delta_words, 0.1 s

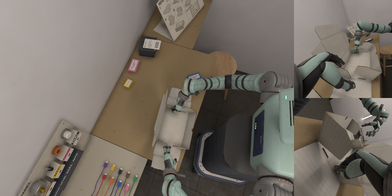R 83 1131 375, -39 91 11, -28 0 -96, 0, tips 14 35 104, 17 44 105, 5 44 105. L 54 1048 96, 27 88 40, 44 25 -86, 57, tips 13 -5 105, 18 -73 105, 3 -76 105. Base. Camera 1977, -7 93 37, 100 8 0

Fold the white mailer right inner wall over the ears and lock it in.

R down 2 tipaway 0t506526487i499482490m500491495 L right 10 up 5 away 10 tipaway 8 ccw 7 tipright 9 close 1t500499500i500502500m500502500 B500500500
